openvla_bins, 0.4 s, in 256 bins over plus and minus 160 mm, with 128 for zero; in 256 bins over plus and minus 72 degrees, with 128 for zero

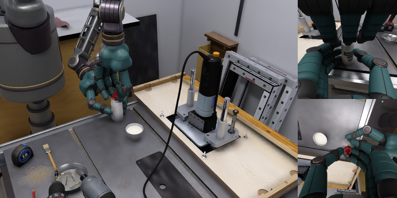R -139 -24 1235, -2 83 56, -68 -42 60, 26, tips 0 -27 232, 37 23 234, 0 27 235, -37 23 234. L -147 36 1286, 60 62 -51, -78 34 -52, 42, tips 0 36 231, 37 -31 234, 0 -34 235, -37 -33 235. Camera 809, 1 -83 -56

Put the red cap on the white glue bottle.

128 128 129 128 135 133 14 128 128 128 128 128 128 128 128 129 128 128 128 128 128 128 128 128 128 34 128 128 128 128 128 128 128 128 128 128 128 128
